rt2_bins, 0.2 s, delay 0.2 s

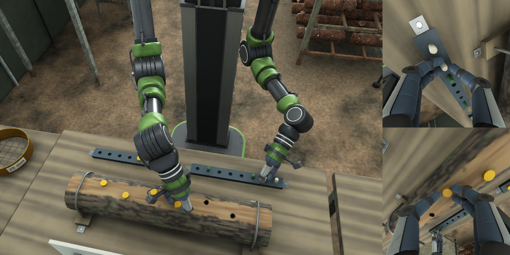R 653 32 156, 0 0 -100, -60 -80 0, 22, tips 0 -20 146, 12 19 147, -12 19 147. L 447 286 34, 27 -15 -95, 83 -46 31, 10, tips 0 14 145, 12 -13 147, -12 -13 147. Base. Camera 993 159 945, -61 -15 -78, -21 98 -2

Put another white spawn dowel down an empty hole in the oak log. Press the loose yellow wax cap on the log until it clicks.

0 125 123 123 128 128 128 210 128 128 128 128 128 128 128 128 128 128 128 128 128 128 128 255 128 128 128 128 129 128 128 129 128 128 128 128
